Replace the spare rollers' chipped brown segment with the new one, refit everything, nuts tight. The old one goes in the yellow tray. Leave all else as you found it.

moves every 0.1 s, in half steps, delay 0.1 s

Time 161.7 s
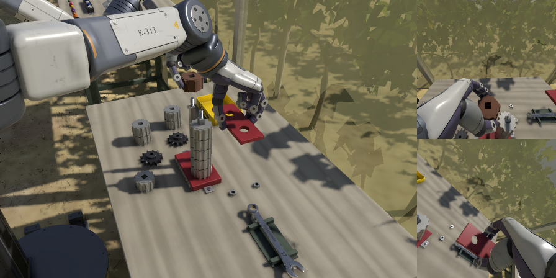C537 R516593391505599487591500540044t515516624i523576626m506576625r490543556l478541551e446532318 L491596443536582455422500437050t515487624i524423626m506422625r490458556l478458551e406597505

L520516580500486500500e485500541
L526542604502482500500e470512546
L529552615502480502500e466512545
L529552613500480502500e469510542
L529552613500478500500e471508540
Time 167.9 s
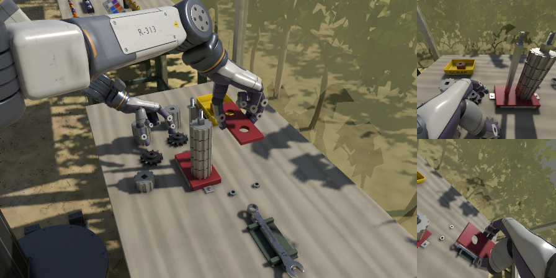C537 R516593391505599487591500541044t515516624i524576625m506576625r490543556l478541551e446532318 L463648448538582457424500435072t514497625i523409626m506410626r490460566l479461560e370618513

L434510400498518500500e483518463
L458520418500514500500e493512461
L485530441500508500500e501508464
L501524468
L503510488
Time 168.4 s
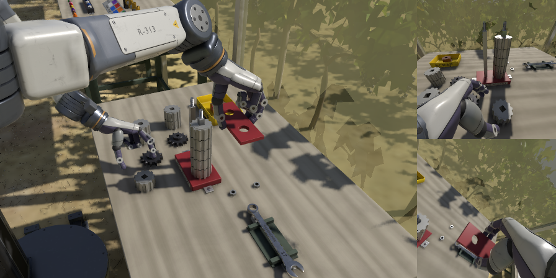C537 R516592391505599487591500540044t515516624i524576625m506576625r490543556l478541551e446532318 L453653427533582453417500444072t514497625i523409626m506410626r490460566l479461560e367622504

hold
hold
L509512491500502500500
L516526481
L520534474
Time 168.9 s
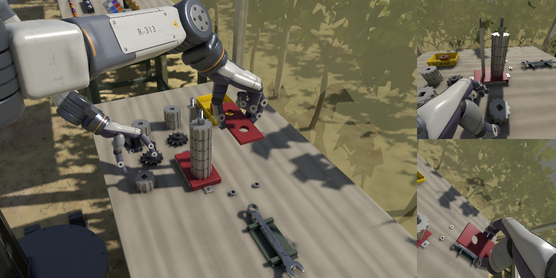C537 R516593391505599487591500541044t515516624i524576625m506576625r490543556l478541551e446532318 L454656425532582452417500444072t514497625i523409626m506410626r490460566l479461560e368622501

L518532473
L516528477
L512524481
L507516487
hold
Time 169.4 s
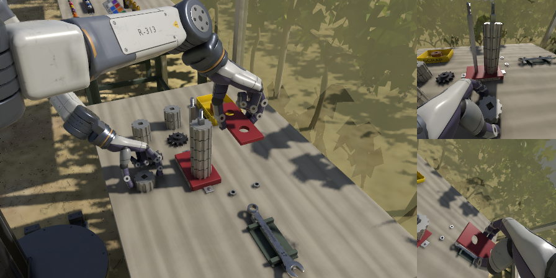C537 R516593391505599487591500540044t515516624i524576625m506576625r490543556l478541551e446532318 L458662420532582452417500444072t514497625i523409626m506410626r490460566l479461560e370622495

hold
Lt501496500i500503500m500505500
hold
Lt500496500m500505500
Lt500496500i500503500m500505500
